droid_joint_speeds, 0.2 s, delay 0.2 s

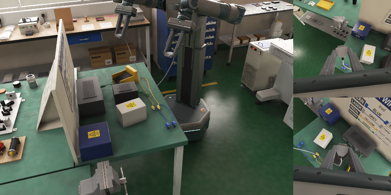R joints 106 12 -84 72 -104 89 60, 793 -21 470, 50 0 -87, -1 -100 0, 39. L joints 104 43 -83 71 -104 73 28, 863 376 475, 64 -1 -77, -2 -100 0, 38. Torso joints 811. Base. Camera 1770 939 968, -64 -51 -58, -60 80 -4

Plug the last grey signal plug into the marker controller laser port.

[0.00, -0.02, 0.00, -0.03, 0.00, 0.00, -0.01, 0.77, -0.01, -0.01, 0.00, -0.03, 0.01, -0.01, -0.02, 0.78, 0.000, 0.040, 0.095, -0.13]
